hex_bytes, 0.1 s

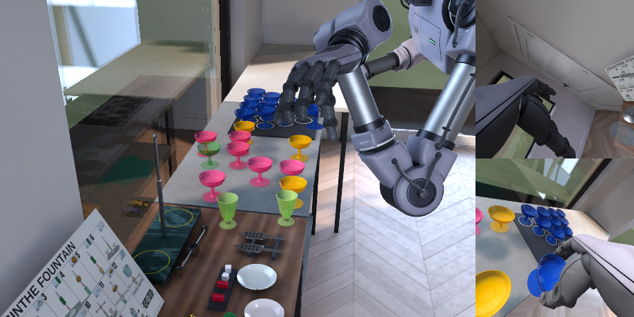R 261 614 1642, 0 100 0, -29 0 96, 65, tips 15 7 124, 24 87 125, 5 87 125, -12 42 56, -28 40 51. L 104 286 697, -11 81 -57, 69 48 54, 96, tips 15 12 123, 26 -105 124, 5 -106 125, -16 -106 122, -40 -102 103. Base. Camera 762, -1 44 90, 100 1 0

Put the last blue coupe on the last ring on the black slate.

7B38B48267FE8018D77A7800800800800800800800800800800800800800800800800800800800800800000800800800800800800800800800800800800800800800800800800
